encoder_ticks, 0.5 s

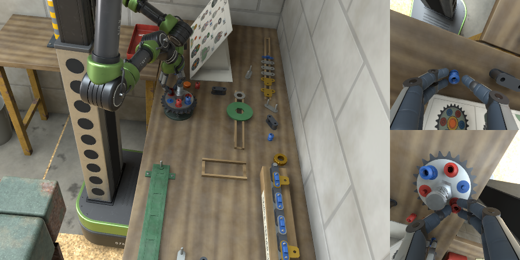R joints -77 -25 112 -31 -60 -127, 190 29 919, 0 0 -100, -84 -54 0, 9, tips 0 -14 145, 12 12 147, -12 11 147. L joints -20 -35 106 -31 -97 -49, 175 247 850, 0 1 -100, -29 96 1, 24, tips 0 21 145, 12 -19 146, -12 -20 147. Torso joints 808. Base. Camera 341 -1113 1894, -2 69 -72, 99 12 8
1177,1766,3327,1699,1362,599,9,0,-14,145,12,12,147,-12,11,147,1816,1646,3253,1692,949,1492,24,0,21,145,12,-19,146,-12,-20,147,808,0,0,2048

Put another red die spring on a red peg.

1178,1767,3326,1700,1362,598,11,0,-16,145,12,14,147,-12,13,147,1816,1646,3253,1692,949,1492,14,0,17,145,12,-15,146,-12,-15,146,808,0,0,2048
